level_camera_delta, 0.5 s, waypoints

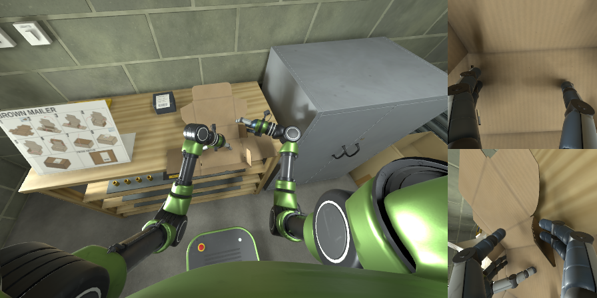R 94 595 541, -63 51 59, 68 73 10, 55, tips 0 -36 145, 12 35 146, -12 37 146. L -42 676 447, -4 95 31, 100 3 4, 126, tips 0 75 145, 12 -74 147, -12 -74 146. Base. Head -10 57. Camera 694, 0 84 55, 100 0 0

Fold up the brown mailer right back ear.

R463502485518485485499t500500499i500500500m500498500 L499509500499500500499t500500500i500500500m500500501 B500500500
